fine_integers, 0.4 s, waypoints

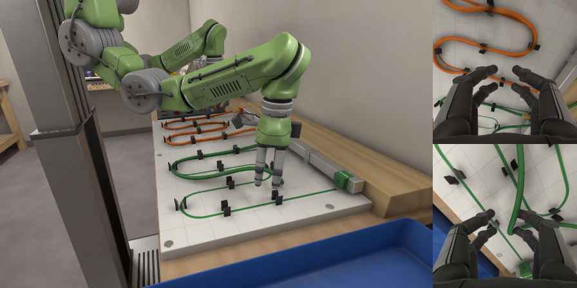R 379 -403 14, -5 4 -100, 51 86 1, 32, tips 19 -24 147, 18 24 147, -18 24 147, -18 -23 147. L 379 29 74, 0 0 -100, 97 26 0, 24, tips 19 20 147, 18 -20 146, -18 -20 147, -18 20 147. Base. Camera 150 -815 299, 24 89 -40, 96 -27 -3
37919,-40272,1399,-8149,-29781,-347,3207,1890,-2429,14695,1842,2377,14659,-1842,2399,14660,-1842,-2347,14677,37912,2864,7388,19143,24909,53,2395,1851,1978,14675,1842,-2016,14645,-1842,-2027,14699,-1842,2032,14671,0,0,0

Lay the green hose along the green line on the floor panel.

37881,-40828,1712,-7355,-30121,-397,3253,1886,-2443,14697,1842,2360,14604,-1842,2367,14666,-1842,-2311,14608,37910,2882,7386,19148,24915,39,2386,1833,2063,14696,1842,-2006,14650,-1842,-2016,14704,-1842,2023,14676,-2,-6,1
